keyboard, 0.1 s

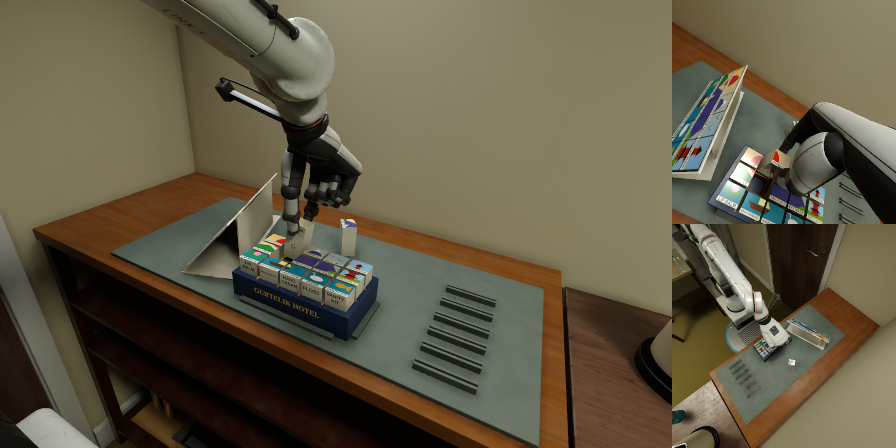R -47 300 586, -15 99 -6, 47 12 88, 13, tips 21 41 176, 22 87 178, 9 64 89, -14 61 80, -31 60 72. Base. Camera 436, 2 46 89, 100 -5 0

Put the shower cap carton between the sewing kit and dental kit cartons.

> d1 f1 x13
